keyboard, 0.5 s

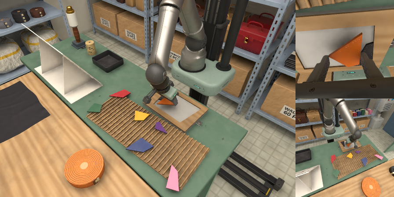R 88 667 673, 30 90 32, -72 -1 69, 61. Base. Camera 1481, -1 70 71, 100 2 0

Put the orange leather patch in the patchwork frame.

> d21 f5 w16 e16 x4
